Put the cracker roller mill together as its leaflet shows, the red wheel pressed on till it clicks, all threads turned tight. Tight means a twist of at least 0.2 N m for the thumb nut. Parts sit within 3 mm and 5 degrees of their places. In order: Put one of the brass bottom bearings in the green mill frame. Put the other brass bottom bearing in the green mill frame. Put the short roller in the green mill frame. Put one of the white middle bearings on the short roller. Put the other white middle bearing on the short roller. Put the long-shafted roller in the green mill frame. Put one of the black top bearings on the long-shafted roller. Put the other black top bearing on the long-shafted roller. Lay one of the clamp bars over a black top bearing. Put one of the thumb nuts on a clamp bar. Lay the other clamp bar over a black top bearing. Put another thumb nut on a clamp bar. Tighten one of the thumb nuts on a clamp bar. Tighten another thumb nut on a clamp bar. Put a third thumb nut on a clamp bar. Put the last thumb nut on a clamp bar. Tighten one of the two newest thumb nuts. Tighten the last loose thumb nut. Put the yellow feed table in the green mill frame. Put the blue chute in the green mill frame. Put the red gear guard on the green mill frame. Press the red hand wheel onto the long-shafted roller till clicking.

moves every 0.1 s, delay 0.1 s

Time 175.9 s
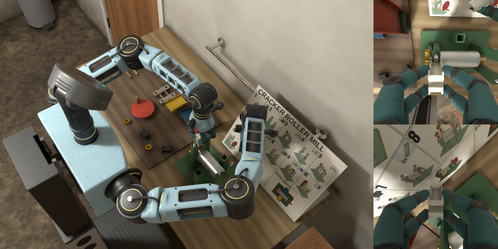C554 R556785436502599512483513402017t519484630i519517630m481517630r481484630e535723355 L513770434499600501561501421017t518517630i519484631m481484630r481517630e454717482

L498502500
hold
Ri500467480m500467480r500530483
hold
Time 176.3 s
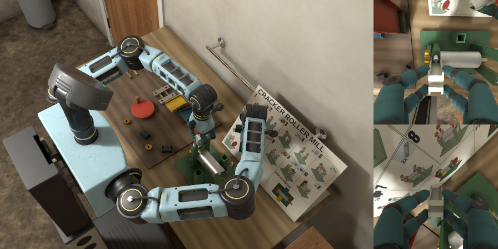C554 R556785436502599512483513402017t519484630i519517630m481517630r481484630e535723355 L513771434500600501561501421017t518517630i519484631m481484630r481517630e454717482

R498497499 L498501500
R495487495499496500500 L498508500
R491474490499492500500e497487491 L498518500
R485456483498486499500 L498525500
R480445477497481499500 L498529500
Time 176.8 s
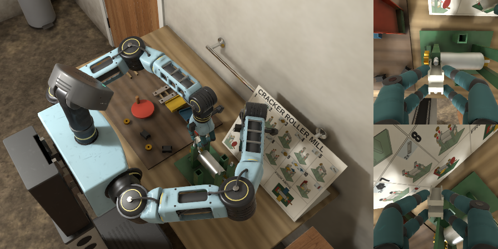C554 R555780433502599512489512401017t519484630i519517630m481517630r481484630e535721353 L513775434499600501561501421017t518517630i519484631m481484630r481517630e454719482

R475446471496475499500 L498529500
R471456465495471499500 L498526500
R466473458495465500500t500519492i500466480r500531483 L498520500
R463489453494460500500 L498522500t500481492m500529485r500472486
